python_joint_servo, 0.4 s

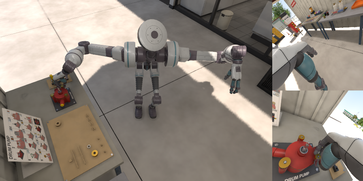R joints -39 61 91 121 50 -107 86, 344 -794 99, 0 -5 -100, -10 -99 5, 15, tips 18 39 152, 34 72 154, 8 77 154. L joints 8 78 71 118 88 -97 17, 509 569 258, 0 0 -100, -100 0 0, 119, tips 21 14 152, 30 -130 154, 6 -130 154. Torso joints 274. Base. Camera 1401 -153 1230, -66 1 -75, 2 100 0
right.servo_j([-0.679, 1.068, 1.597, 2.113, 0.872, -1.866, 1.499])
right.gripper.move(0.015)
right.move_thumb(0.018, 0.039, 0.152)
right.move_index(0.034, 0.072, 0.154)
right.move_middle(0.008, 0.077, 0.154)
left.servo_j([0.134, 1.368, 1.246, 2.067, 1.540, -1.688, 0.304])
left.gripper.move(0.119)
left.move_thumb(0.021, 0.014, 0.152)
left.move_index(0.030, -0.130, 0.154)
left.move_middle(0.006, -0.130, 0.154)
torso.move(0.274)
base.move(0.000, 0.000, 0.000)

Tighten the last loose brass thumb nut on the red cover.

right.servo_j([-0.678, 1.068, 1.598, 2.109, 0.872, -1.872, 1.502])
right.gripper.move(0.001)
right.move_thumb(0.027, 0.076, 0.137)
right.move_index(0.031, 0.057, 0.147)
right.move_middle(0.007, 0.059, 0.146)
left.servo_j([0.134, 1.367, 1.246, 2.068, 1.540, -1.689, 0.305])
